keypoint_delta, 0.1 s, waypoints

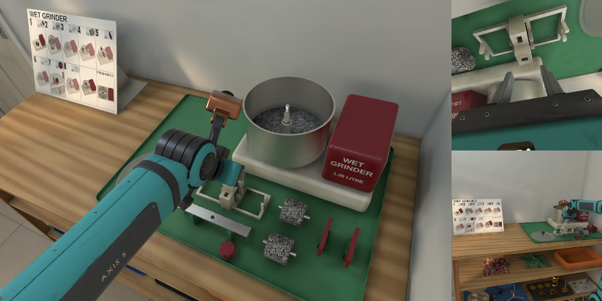R -49 556 422, 25 84 49, -89 0 46, 50. Base. Camera 667, -8 75 66, 99 10 0

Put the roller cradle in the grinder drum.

R500534501
